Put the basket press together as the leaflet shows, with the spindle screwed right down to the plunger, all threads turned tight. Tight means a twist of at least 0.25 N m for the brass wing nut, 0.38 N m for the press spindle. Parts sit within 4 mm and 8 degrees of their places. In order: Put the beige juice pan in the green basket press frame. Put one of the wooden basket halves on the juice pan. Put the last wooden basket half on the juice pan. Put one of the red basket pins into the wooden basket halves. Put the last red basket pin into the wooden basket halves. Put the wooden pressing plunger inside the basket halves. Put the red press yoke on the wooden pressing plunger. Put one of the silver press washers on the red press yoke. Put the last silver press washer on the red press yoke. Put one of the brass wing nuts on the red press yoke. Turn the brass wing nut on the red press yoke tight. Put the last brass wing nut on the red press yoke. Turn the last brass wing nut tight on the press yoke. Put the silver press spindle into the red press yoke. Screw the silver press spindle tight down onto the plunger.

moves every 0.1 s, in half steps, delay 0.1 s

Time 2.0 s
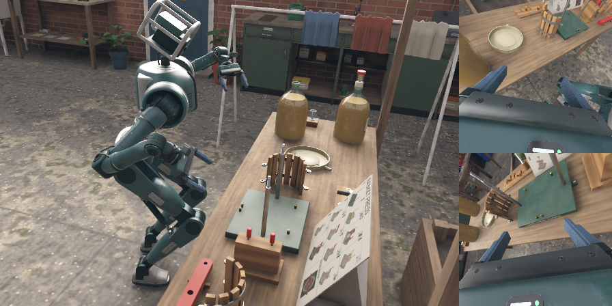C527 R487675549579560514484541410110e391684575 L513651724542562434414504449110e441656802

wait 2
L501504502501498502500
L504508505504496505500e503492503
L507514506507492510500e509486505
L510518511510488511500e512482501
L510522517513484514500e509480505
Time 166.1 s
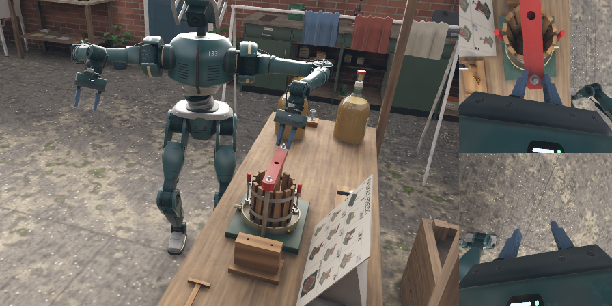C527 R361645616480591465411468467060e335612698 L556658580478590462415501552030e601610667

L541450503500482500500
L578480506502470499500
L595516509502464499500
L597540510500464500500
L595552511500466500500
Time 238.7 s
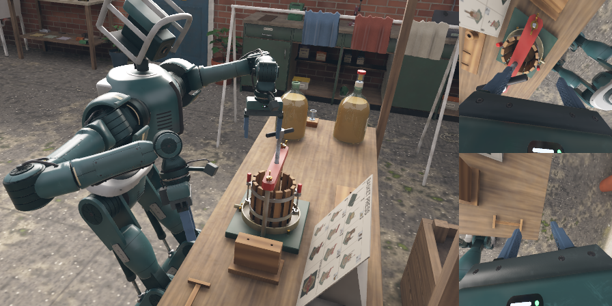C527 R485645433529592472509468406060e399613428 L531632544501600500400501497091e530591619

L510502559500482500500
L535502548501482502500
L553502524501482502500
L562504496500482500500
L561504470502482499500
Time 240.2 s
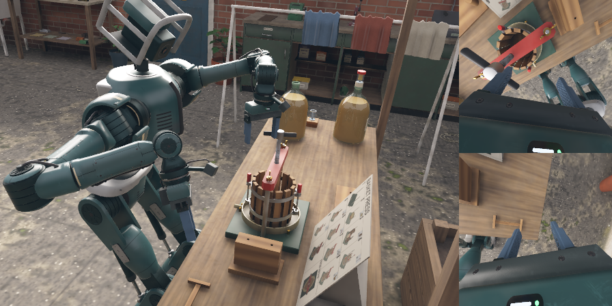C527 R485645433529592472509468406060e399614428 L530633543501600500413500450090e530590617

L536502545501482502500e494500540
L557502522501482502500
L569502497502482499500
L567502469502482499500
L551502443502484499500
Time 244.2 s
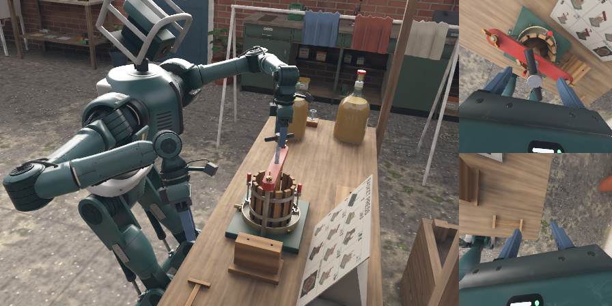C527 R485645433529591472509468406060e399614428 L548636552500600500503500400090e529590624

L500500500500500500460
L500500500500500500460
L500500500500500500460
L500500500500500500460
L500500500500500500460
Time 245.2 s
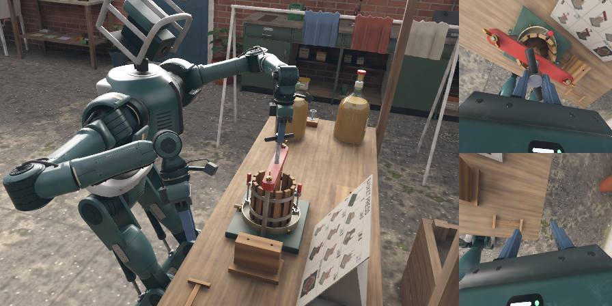C527 R485645433529591472509468406060e399613428 L547636552500600500504500400027e529590624

L502502499500580500500
L502502499501592502500
L502502499501586502500
L502500499500568500500
L502500499500552500500
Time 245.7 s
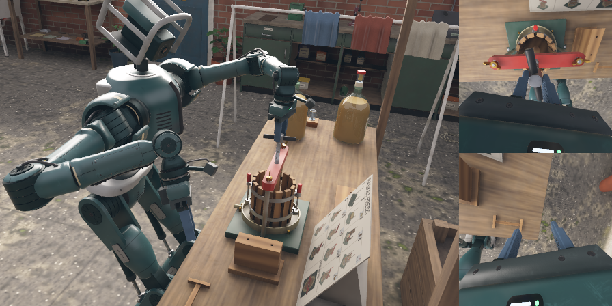C527 R485645433529591472509468406060e399613428 L547637552500600500441500419027e529593624

L502500499500546500500
L502500499500546500500e500500500
L502500499500546500500
L502500499500546500500
L500500500500548500500
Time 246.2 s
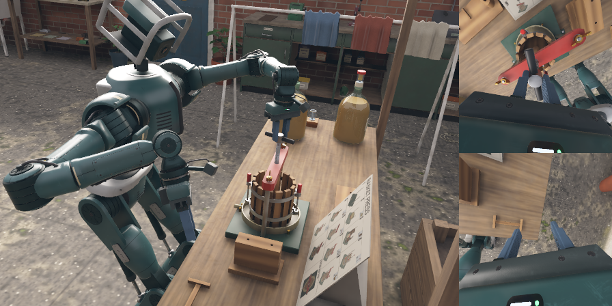C527 R485645433529591472509468406060e399613428 L547637552500600499411500453027e530594624

L500500500500548500500
L500500500502548499500
L502500499502544499500
L502500499500534500500
L502500499500524500500
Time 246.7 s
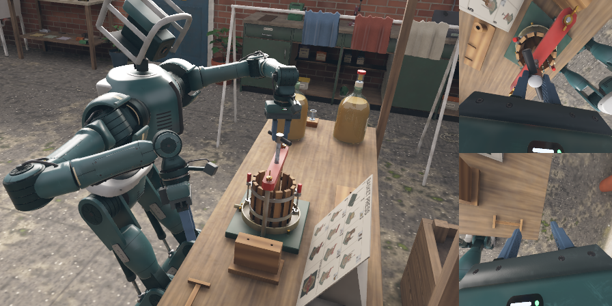C527 R485645433529591472509468406060e399613428 L547637552500600500400500492027e530595623

L502500499500520500500
L502500499500520500500
L500500500500498500500
hold
hold
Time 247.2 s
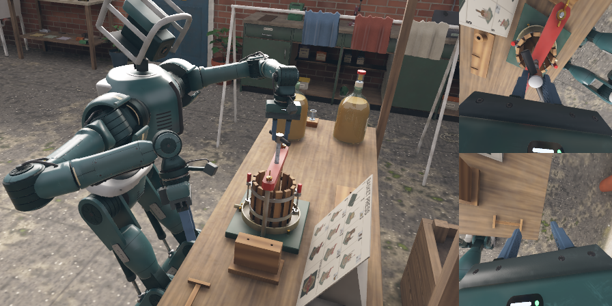C527 R485645433529591472509468406060e399613428 L547637552500600499400500502028e530596623

hold
hold
L502500499500502500524
hold
hold
hold
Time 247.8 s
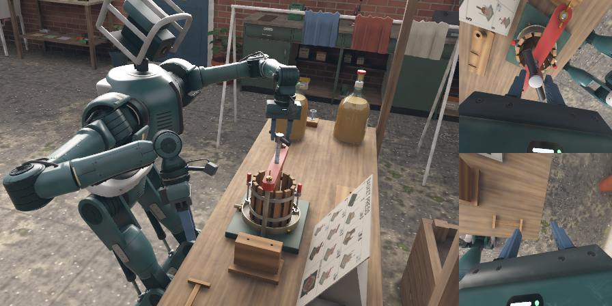C527 R485645433529591472509468406060e399613428 L548637552500600499400500500042e530596623

hold
hold
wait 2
L500472500
L498444505499498498500
L494434525496488495500
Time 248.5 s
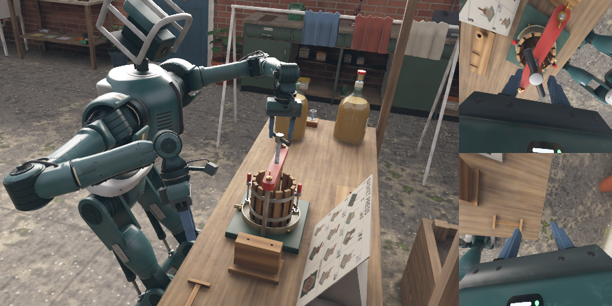C527 R485645433529592472509468406060e399614428 L548633552500600499400500501051e530595623

L489442552493476494528e480468556
L485460577492470493500e471474584
L480478591494468492500
L480492595494470492500
L481496597494470492500
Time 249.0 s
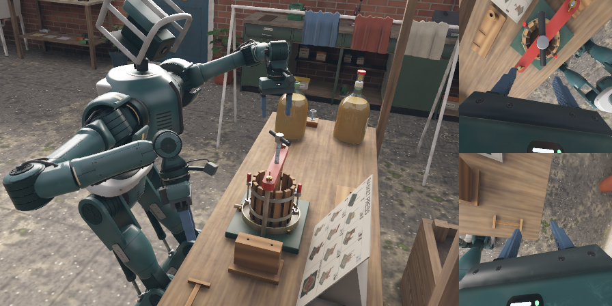C527 R485645433529591472509468406060e399613428 L543621570508600494403506477078e524589640

L480500595494470492500
L481500588496472491500
L486500570497478495500
L491500546498486496500
L495502522
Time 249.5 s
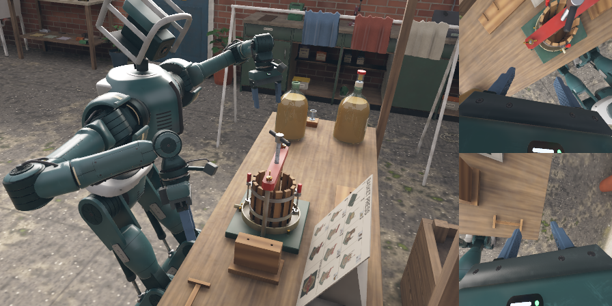C527 R485645433529591472509468406060e399613428 L539621592517598492412511454079e511594663

L499500507500498500500
hold
hold
hold
hold
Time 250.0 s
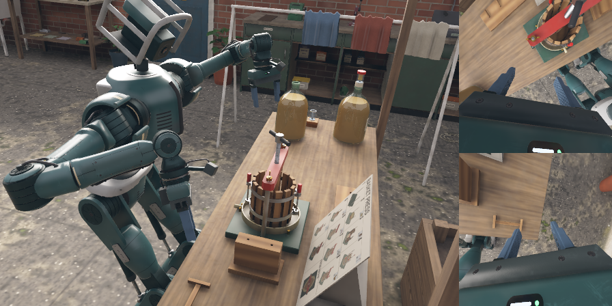C527 R485645433529591472509468406060e399613428 L538621594517598492413512452079e509595665

hold
hold
hold
hold
hold
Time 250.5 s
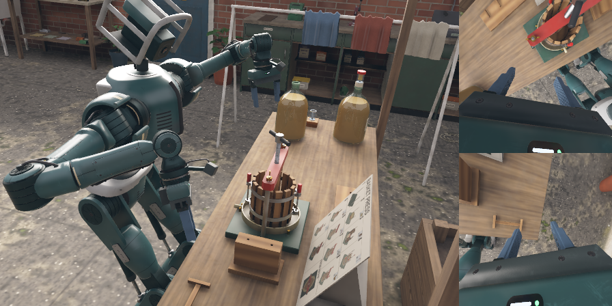C527 R485645433529591472509468406060e399613428 L538621594517598492413512452079e509595665

done
